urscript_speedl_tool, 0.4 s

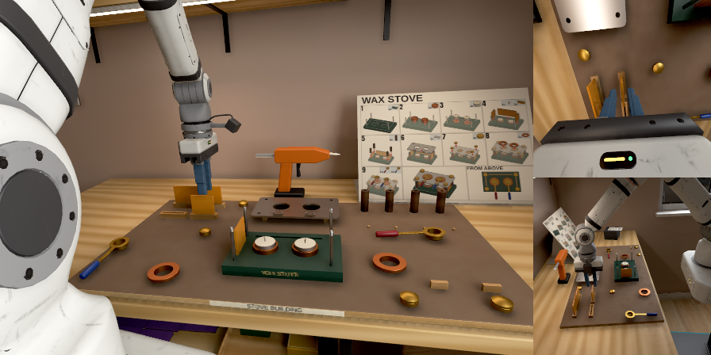R -160 238 707, 0 100 0, -19 0 -98, 20. Base. Camera 329, -2 30 95, 100 6 0

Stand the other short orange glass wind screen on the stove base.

speedl(in_tool([0.000, 0.002, 0.065, 0.02, 0.00, 0.00]), a=5)
rq_move(255)
set_base([0.000, 0.000, 0.000])
